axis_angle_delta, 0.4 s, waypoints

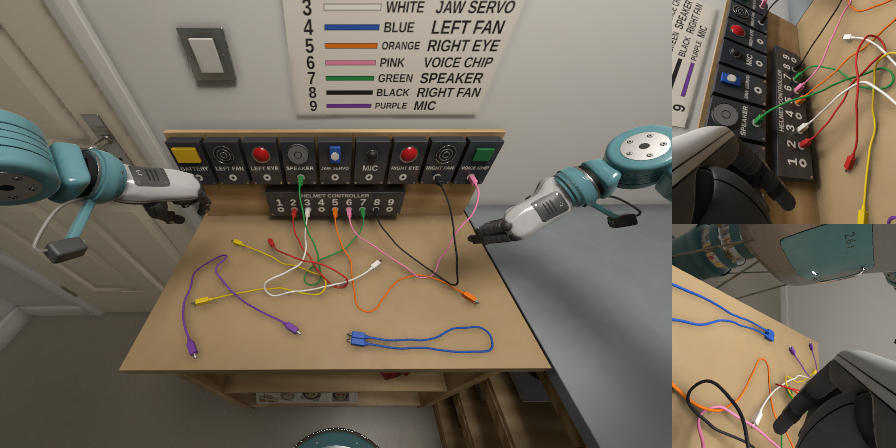R 486 -284 148, 44 31 -84, -58 81 -1, 11, tips 15 28 125, 15 66 125, 6 43 74. L 490 268 196, 34 24 -91, -58 81 -1, 11, tips 15 -28 124, 15 -65 126, 7 -43 74. Base. Head 0 46. Camera 177 0 493, 70 0 -72, 0 -100 0

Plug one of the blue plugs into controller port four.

right position: -10.4 3.8 -3.8; rotation: 0.06 -0.02 1.00 29.3; gripper: 1.1; thumb: 0.0 0.0 0.0; index: 0.0 0.0 0.0; middle: 0.0 0.0 0.0
left position: 0.0 0.0 0.0; gripper: 1.1; thumb: 0.0 -0.1 0.1; index: 0.0 0.0 0.0; middle: 0.0 0.0 0.0
head: 0.1 0.0
